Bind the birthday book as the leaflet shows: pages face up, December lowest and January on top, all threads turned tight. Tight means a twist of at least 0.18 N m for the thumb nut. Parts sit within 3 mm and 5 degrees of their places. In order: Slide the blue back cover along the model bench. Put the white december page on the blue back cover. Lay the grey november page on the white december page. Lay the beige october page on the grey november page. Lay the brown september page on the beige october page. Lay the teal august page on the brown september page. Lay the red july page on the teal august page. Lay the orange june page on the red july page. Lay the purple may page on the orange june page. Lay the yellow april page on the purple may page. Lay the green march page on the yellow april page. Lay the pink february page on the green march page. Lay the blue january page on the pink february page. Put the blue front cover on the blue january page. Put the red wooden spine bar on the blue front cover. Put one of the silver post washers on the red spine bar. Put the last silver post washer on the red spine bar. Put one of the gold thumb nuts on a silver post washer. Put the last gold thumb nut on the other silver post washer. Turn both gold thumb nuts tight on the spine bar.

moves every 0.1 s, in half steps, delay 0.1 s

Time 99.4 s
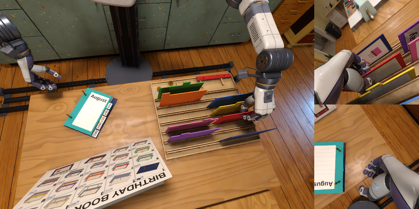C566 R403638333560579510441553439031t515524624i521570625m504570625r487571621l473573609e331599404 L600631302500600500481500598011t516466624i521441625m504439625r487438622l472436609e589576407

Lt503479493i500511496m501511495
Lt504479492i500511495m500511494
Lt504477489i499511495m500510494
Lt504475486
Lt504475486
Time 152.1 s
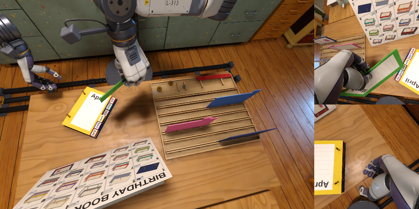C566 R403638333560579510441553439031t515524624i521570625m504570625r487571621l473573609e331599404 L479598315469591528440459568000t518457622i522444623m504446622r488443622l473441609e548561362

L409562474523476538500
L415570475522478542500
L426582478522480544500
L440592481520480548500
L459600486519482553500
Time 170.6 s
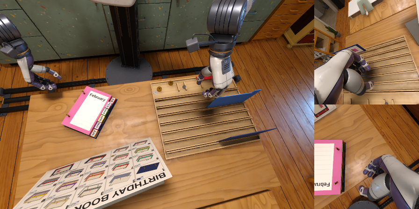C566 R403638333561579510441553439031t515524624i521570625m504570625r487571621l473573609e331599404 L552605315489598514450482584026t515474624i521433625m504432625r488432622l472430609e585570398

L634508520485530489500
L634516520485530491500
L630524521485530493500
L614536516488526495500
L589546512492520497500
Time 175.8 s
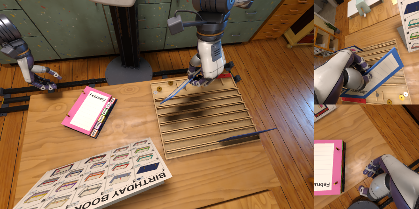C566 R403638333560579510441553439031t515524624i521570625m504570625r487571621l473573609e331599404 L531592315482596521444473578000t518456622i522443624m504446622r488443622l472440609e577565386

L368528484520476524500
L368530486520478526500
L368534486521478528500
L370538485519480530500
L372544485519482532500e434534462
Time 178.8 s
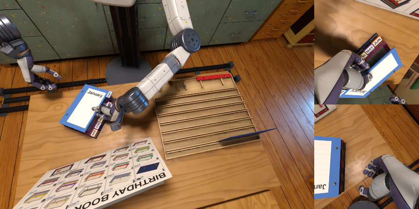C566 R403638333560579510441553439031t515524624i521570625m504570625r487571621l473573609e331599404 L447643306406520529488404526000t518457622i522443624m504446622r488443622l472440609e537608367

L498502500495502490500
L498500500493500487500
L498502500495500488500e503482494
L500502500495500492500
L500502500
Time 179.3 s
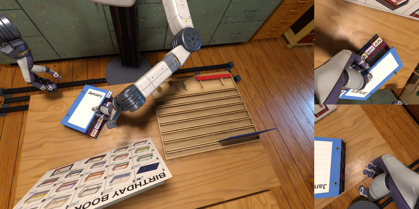C566 R403638333560579510441553439031t515524624i521570625m504570625r487571621l473573609e331599404 L447644306409528529480406529000t518456622i522443624m504447622r488443622l472440609e537606366

hold
hold
Lt501488495i499506498m500505498
L500498500t500499500i500501500m500501500
Lt500502500i500498500m500498500r500498500l500498500
Lt500504500i501496500m500496500r500495500l500495500
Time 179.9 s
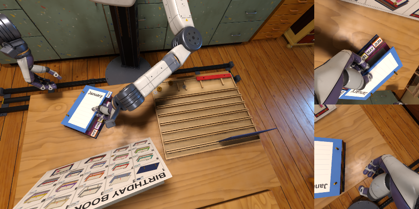C566 R403638333561579510441553439031t515524624i521570625m504570625r487571621l473573609e331599404 L447644306409530529479407530000t518457622i521442624m504446622r488443622l472440609e538605365

Lt499512500i500490500m500490500r500490500l500491500
Lt498514501i500489501m500489502r500491500l500492500
Li499492501m500491502
Lt498505501i499499501m500492503r500495500
L502504500t499502501m500493502
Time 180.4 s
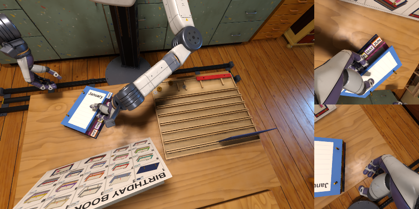C566 R403637334560579510441553439031t515524624i521570625m504570625r487571621l473573609e331599404 L447644306409530529479407530023t516471623i522431625m504436623r488434621l472431609e538605365

Lt499501501m500493502r500496500
L504504500m500493502
L510502497m500493502
L521500492500500496500r499497501
L535494485499502492500m500494501r500500501
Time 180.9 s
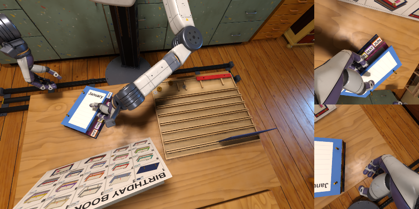C566 R403638334561579510441553439031t515524624i521570625m504570625r487571621l473573609e331599404 L447643306409530529479407530027t515474625i521432625m504432625r488431621l472430609e538605365

L545480482497504486500r500502500
L551460481494506478500m500501500
L559440483489508469500m500505499
L565422482487510463500m500505499
L577414483487510463500m500504499
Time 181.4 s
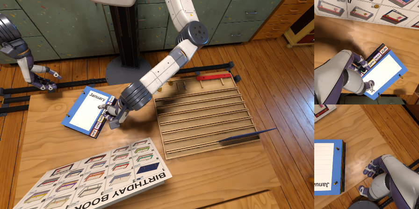C566 R403638333561579510441553439031t515524624i521570625m504570625r487571621l473573609e331599404 L459637302416545530466413535028t515474625i521432625m504429626r488432621l472430609e541597363

L591414484487512463500
L605424483487514463500
L611434482485514465500e533438505
L617444482485516467500e537442511
L619452481485516469500
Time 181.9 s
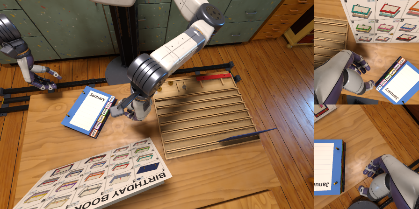C566 R403638333561579510441553439031t515524624i521570625m504570625r487571621l473573609e331599404 L484618298438572530445432549026t515474625i521432625m504432625r488432621l472430609e548580362

L621462481485516471500
L623466481483516471500
L625474483484518473500
L627478483484520475500
L627482483484520477500e545484536
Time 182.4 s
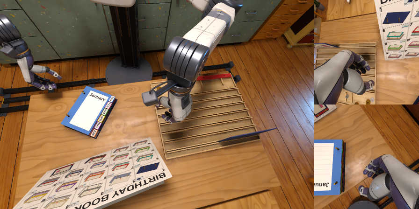C566 R403638333561579510441553439031t515524624i521570625m504570625r487571621l473573609e331599404 L516608293463589527439455566026t515474625i521432625m504432625r488432621l472430609e559571368

L625486481482520480500e545488536
L627490483482520481500e546492542
L627494483482522483500e544498542
L627498483483524485500e540502541
L629502481483524487500e533504535
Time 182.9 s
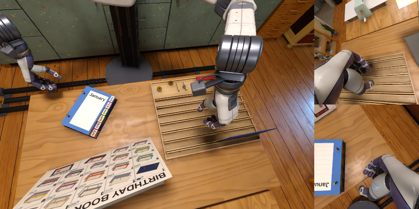C566 R403638334561579510441553439031t515524624i521570625m504570625r487571621l473573609e331599404 L550605288484597518447476581026t515474625i521432625m504432625r488432621l472430609e570569378

L631506480485524489500
L629508481485526489500
L627516483485528491500
L627524483485528493500
L615532484488524495500
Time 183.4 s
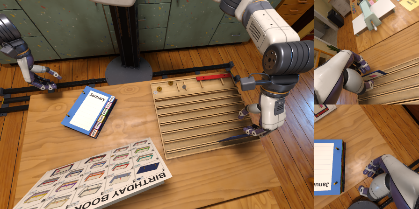C566 R403638333561579510441553439031t515524624i521570625m504570625r487571621l473573609e331599404 L583607284496600507466492594026t515474625i521432625m504432625r488432621l472430609e576571385

L589542484490520497500
L559544489494514497500
L528540494
L510526497498502498500
hold
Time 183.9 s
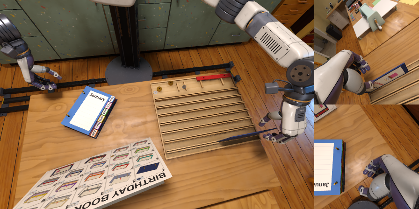C566 R403638333560579510441553439031t515524624i521570625m504570625r487571621l473573609e331599404 L604616281500600501481499598026t515474625i521432625m504432625r488432621l472430609e573574381

hold
hold
hold
L498524504t500495500i500505500m500505500r500505500l500505500
L499546506500500502500
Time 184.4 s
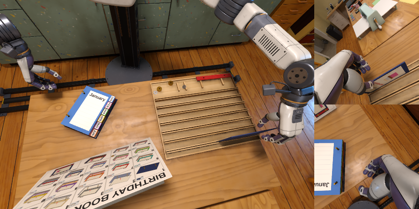C566 R403638333561579510441553439031t515524624i521570625m504570625r487571621l473573609e331599404 L604618280500600500481500598026t515474625i521432625m504433625r488432621l472430609e573575381

L499562506t500495500i500505500m500505500r500505500l501505500
L498558502t500493498i500504499m500502499
L498542502t500499500i500501500m499500500e502512502
L498524500m500501500e500504500
Lm500500501
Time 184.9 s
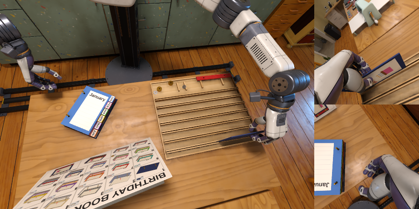C566 R403638333560579510441553439031t515524624i521570625m504570625r487571621l473573609e331599404 L604631282499600500481500598013t515466624i521438625m504438625r488438621l473436609e573580382

L500502500
hold
Li500501500
hold
Lt503481495i500511496m500511495r500505500l500504500
Lt504478493i500511496
Lt503479493i500511496m501511495
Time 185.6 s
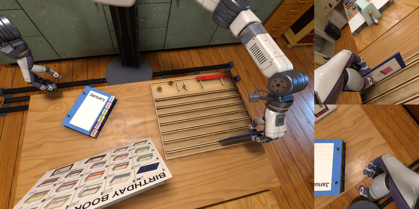C566 R403638333560579510441553439031t515524624i521570625m504570625r487571621l473573609e331599404 L604631282499600500481500598001t516459623i521444624m504444623r488440622l473438609e573580382

Lt504478490i500511495m501510494
Lt504477488l500501500
hold
Lt503477488
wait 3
L500486500
L500468500
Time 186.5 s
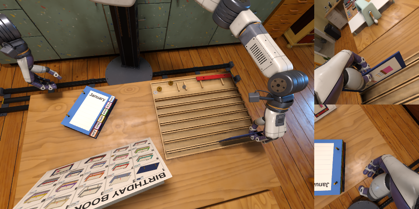C566 R403638333560579510441553439031t515524624i521570625m504570625r487571621l473573609e331599404 L604631282499600500481500598000t518457622i523444623m505444623r488443621l473441609e573580382

L500436500
L500410502
L500384502
L498370500
L482370502502498500500
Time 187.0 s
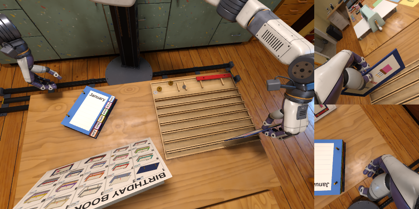C566 R403638333560579510441553439031t515524624i521570625m504570625r487571621l473573609e331599404 L604610282500600500481500598000t518456622i523444624m505445622r488443621l473441609e574574383

L460384506502496500500e500450502
L421418513504490500500e516472519
L389456518506484501500e520490524
L369486520510478503500e511496515
L367498520515474507500
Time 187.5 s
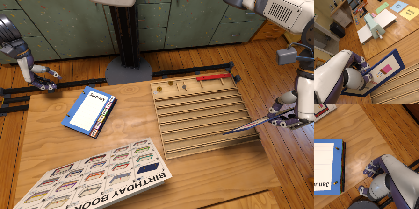C566 R403637334561579510441553439031t515524624i521570625m504570625r487571621l473573609e331599404 L586589284499600503472497596000t518456622i523444624m505445622r488443621l473441609e576565385

L365508520517472509500
L365510518517472511500
L365512518519474510500
L367514520519474512500
L367518520520474516500e456496458
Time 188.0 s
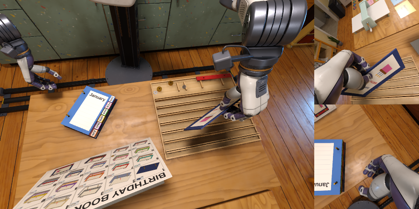C566 R403638333560579510441553439031t515524624i521570625m504570625r487571621l473573609e331599404 L552590290490598515451482585000t518456622i523443624m505445622r488443621l473441609e572564380

L369520520520476518500e452498456
L369520520522478518500e448498456
L369522520520478520500
L373524519520478522500
L373528519520480524500
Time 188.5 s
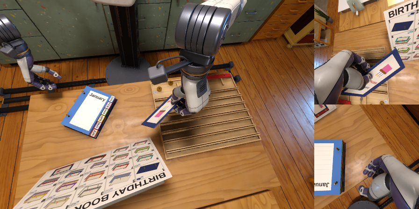C566 R403638333560579510441553439031t515524624i521570625m504570625r487571621l473573609e331598404 L518595295470592526439460569000t518456622i523443624m505445622r488443621l473441609e560564369

L373530519520482526500
Re498500500 L373534521519482528500e454526474
L375538521517482531500e460530479
L377542521517484533500e462538483
L381548521517484535500
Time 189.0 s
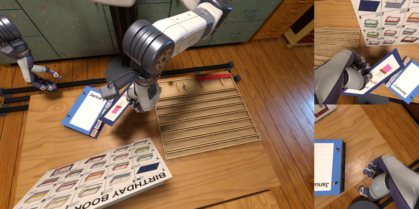C566 R403638333560579510441553439031t515524624i521570625m504570625r487571621l473573609e331599404 L484603300444576533442436550000t518456622i523443624m505445622r488443621l473441609e547570361

L385556518517486537500
L389570518517486539500
L397580517516486541500
L417592515514488543500
L439598511514488543500e496584522
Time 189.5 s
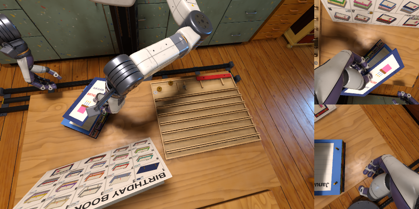C566 R403638333560579510441553439031t515524624i521570625m504570625r487571621l473573609e331598404 L455619305419548534463413533000t518456622i523443624m505445622r488443621l473441609e538586359

L466592507512490539500
L484578503509490535500
L496554500506494528500
L500536500506496518500
hold
